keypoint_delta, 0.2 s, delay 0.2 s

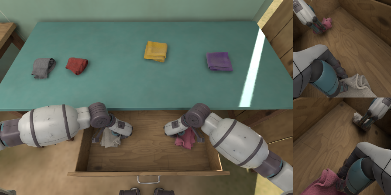R 161 814 221, 25 97 0, -97 25 2, 5, tips 21 36 154, 30 61 154, 6 64 156. L -143 811 218, -23 97 0, -97 -23 0, 4, tips 20 -40 154, 31 -64 155, 5 -64 155. Base. Head 0 60. Camera 1440, 0 87 50, 100 0 0

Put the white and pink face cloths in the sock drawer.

R495500500525494500474507500t500491499i499526501m500528501 L505500500476494500525506500t502512500i499475500m500481500 B500500500 E500501
